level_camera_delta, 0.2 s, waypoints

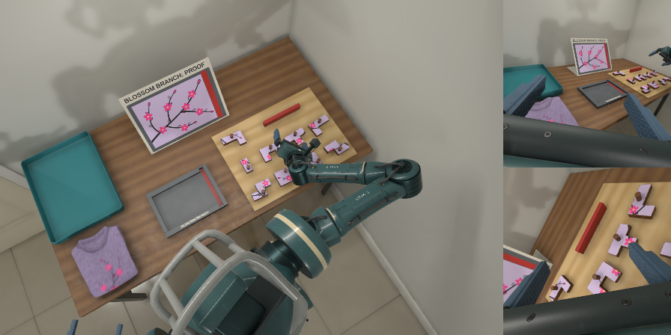R 138 1168 524, -5 58 81, 87 42 -25, 110. L -423 1062 -82, 9 8 99, 99 11 -10, 110. Base. Camera 1349, 0 94 34, 100 0 0

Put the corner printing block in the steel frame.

R544507484499497479500 L500500500 B500500500
